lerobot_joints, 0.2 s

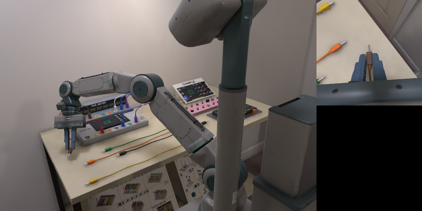R joints -18 46 19 60 17 92 62, 523 356 55, -49 29 -82, 51 86 0, 11. Torso joints 295. Base. Camera -393 517 570, 78 -49 -39, -55 -84 -5
{"j1.pos": -17.7, "j2.pos": 45.6, "j3.pos": 19.0, "j4.pos": 59.8, "j5.pos": 17.0, "j6.pos": 92.3, "j7.pos": 61.7, "grip.pos": 10, "t1.pos": 295.0, "forward.pos": 0.0, "left.pos": 0.0, "turn_left.pos": 0.0}

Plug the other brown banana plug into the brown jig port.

{"j1.pos": -18.6, "j2.pos": 39.1, "j3.pos": 17.2, "j4.pos": 65.6, "j5.pos": 11.2, "j6.pos": 89.7, "j7.pos": 58.8, "grip.pos": 0, "t1.pos": 295.0, "forward.pos": 0.0, "left.pos": 0.0, "turn_left.pos": 0.0}
